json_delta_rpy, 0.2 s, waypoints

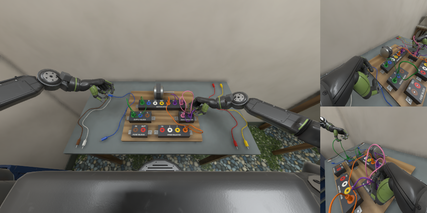R 390 -163 79, -40 63 -66, 85 53 -1, 0, tips 19 37 104, 20 47 106, 6 43 70, -10 40 62, -21 40 55. L 440 251 155, -25 -53 -81, -91 42 0, 12, tips 17 -28 107, 17 -66 108, 6 -44 74, -10 -40 66, -22 -39 60. Base. Head 0 56. Camera 92 1 585, 56 0 -83, 0 -100 0

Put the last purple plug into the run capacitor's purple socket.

{"right": {"position": {"x": -1.7, "y": -0.4, "z": -9.6}, "rotation": {"roll": -0.2, "pitch": 0.1, "yaw": 0.1}, "thumb": {"thumb_x": 0.0, "thumb_y": 10.0, "thumb_z": -4.0}, "index": {"index_x": 2.0, "index_y": -10.0, "index_z": -6.0}, "middle": {"middle_x": 0.0, "middle_y": 0.0, "middle_z": -3.0}, "ring": {"ring_x": 0.0, "ring_y": 0.0, "ring_z": -3.0}, "little": {"little_x": 0.7, "little_y": 0.6, "little_z": -1.3}}, "left": {"position": {"x": 0.3, "y": -0.2, "z": -0.1}, "thumb": {"thumb_x": 0.0, "thumb_y": 0.1, "thumb_z": 0.0}, "index": {"index_x": 0.4, "index_y": 0.2, "index_z": -0.1}, "middle": {"middle_x": 0.0, "middle_y": -0.2, "middle_z": 0.3}, "ring": {"ring_x": 0.0, "ring_y": 0.2, "ring_z": -0.7}, "little": {"little_x": 0.7, "little_y": -0.1, "little_z": -0.8}}, "head": {"pan": 0.0, "tilt": -0.2}}
